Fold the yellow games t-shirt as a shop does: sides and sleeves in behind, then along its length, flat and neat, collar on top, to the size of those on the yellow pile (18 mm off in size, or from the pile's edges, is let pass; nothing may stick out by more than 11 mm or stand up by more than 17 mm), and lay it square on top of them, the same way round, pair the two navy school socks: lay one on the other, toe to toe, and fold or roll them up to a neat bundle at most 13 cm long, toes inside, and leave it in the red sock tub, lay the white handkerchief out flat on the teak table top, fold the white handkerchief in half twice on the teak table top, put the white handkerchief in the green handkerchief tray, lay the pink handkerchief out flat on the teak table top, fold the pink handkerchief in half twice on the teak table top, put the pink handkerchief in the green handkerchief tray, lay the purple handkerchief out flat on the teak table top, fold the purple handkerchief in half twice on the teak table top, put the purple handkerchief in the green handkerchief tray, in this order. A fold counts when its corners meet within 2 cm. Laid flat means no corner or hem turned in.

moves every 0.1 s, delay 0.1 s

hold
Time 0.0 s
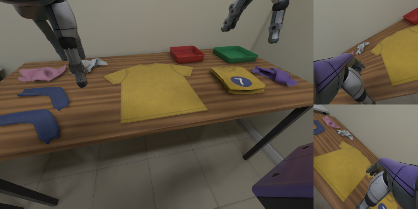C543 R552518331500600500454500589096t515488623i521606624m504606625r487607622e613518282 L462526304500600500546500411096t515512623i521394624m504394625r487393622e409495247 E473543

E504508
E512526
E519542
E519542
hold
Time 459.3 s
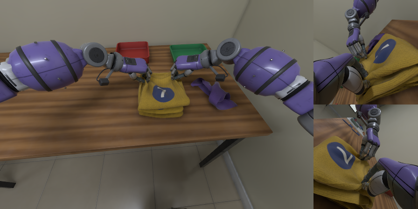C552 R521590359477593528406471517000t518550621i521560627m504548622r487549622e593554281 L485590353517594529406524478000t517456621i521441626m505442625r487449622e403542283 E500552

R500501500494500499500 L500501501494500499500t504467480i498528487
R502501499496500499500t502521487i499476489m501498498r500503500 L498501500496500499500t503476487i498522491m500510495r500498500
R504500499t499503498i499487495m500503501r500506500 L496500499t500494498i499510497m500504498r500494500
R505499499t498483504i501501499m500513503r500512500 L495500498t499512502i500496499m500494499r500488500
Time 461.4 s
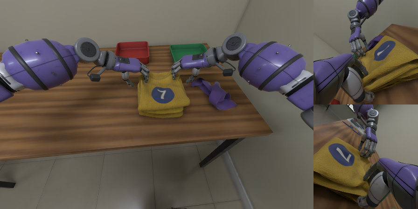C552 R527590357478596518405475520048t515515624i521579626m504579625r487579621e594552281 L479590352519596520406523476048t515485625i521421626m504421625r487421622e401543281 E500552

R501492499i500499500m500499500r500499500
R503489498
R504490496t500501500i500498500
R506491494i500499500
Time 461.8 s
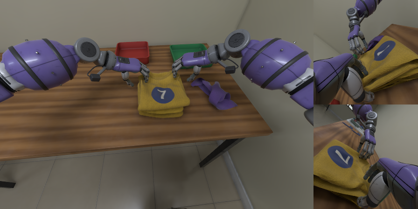C552 R528586357478596519405475520048t515515624i521578626m504578625r487578621e595551281 L479590352519596520406523476048t515485625i521421626m504421625r487421622e401543281 E500552

R508494492499498500500
R512497484497496499500
R519500475495494497500
R525502464495493496500
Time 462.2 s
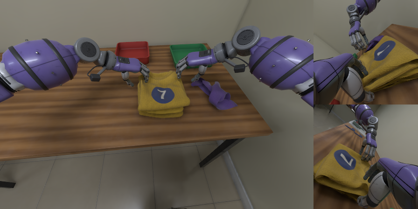C552 R532584351479597515404476517046t515516624i521577626m504578625r487578621e598549279 L479590352519596520406523476048t515485625i521421626m504421625r487421622e401543281 E500552

R528503458495492496500e525493475
R528504458494492496500e523492476
R524505464493492497500e517493481
R515506477494493498500
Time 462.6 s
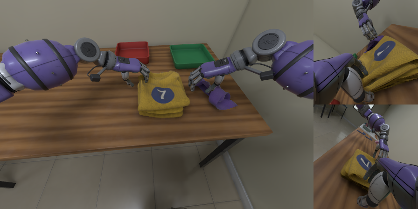C552 R544586334484598506402483507046t515516624i521577626m504578625r487578621e608547269 L479590352519596520406523476048t515485625i521421626m504421625r487421622e401543282 E500552

R507507489496495498500
R502511496
R500513499
R498514500
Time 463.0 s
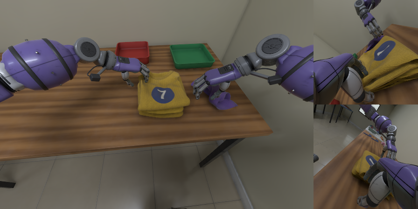C552 R547589329485599500401485502046t515516624i521577626m504578625r487578621e610547266 L479590352519596520406523476048t515485625i521421626m504421625r487421622e401543281 E500552

R498514499
R497513499
R497510499
R497506499
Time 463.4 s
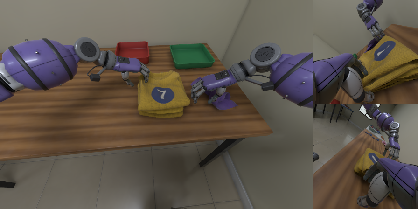C552 R546595329485599500401485502046t515516624i521577626m504578625r487578621e609549266 L479590352519596520406523476048t515485625i521421626m504421625r487421622e401543281 E500552

R497502498
R496500498
R495500498
R493500498
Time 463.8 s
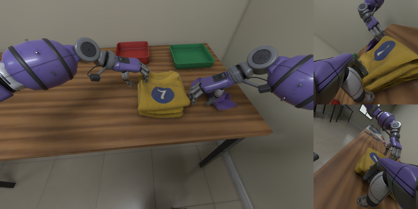C552 R544596328486599500401486502046t515516624i521577626m504578625r487578621e609550266 L479590352519596520406523476048t515485625i521421626m504421625r487421622e401543281 E500552

R492500498
R493500498
R493500497
R492500497
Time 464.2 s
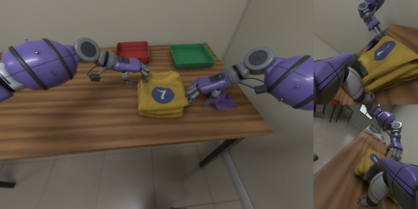C552 R541596327485599500401485502046t515516624i521577626m504578625r487578621e609550266 L479590352519596520406523476048t515485625i521421626m504421625r487421622e401543281 E500552

R493500498
R494500498
R494500498
R494500498
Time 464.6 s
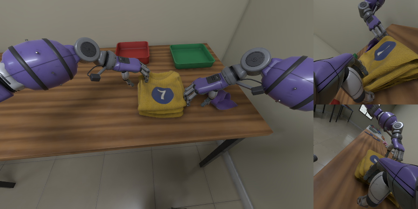C552 R538596326486599500401486502046t515516624i521577626m504578625r487578621e608550267 L479590352519596520406523476048t515485625i521421626m504421625r487421622e401543281 E500552

R495500499
hold
hold
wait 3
R503500500 L500497500e500495501
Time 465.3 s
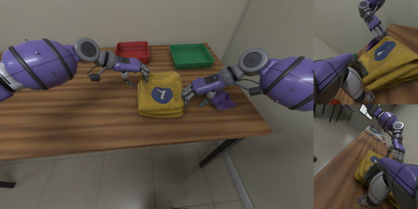C552 R537596326485599500401485502046t515516624i521577626m504578625r487578621e608551267 L479590352519596520406523476048t515485625i521421626m504421625r487421622e401543281 E500552

R506500500 L500494501i500501500m500501500r500501500
R508499500 L499492501
R510499500 L499491500t500499500
R511498501 L498490499m500501500
